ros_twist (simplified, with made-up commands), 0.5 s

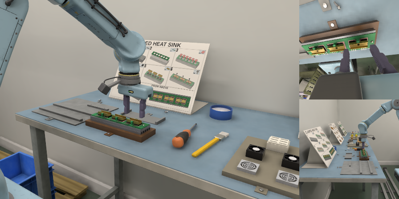R 458 -164 72, 1 3 -100, 1 -100 -3, 47. Base. Camera -156 -639 335, 81 52 -28, 55 -84 2

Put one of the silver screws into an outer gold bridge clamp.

twist: {linear: {x: 0.103, y: 0.015, z: -0.036}, angular: {x: -0.07, y: -0.01, z: 0.99}}
gripper: {position: 0.016}
cmd_vel: {linear: {x: 0.000, y: 0.000}, angular: {z: 0.000}}
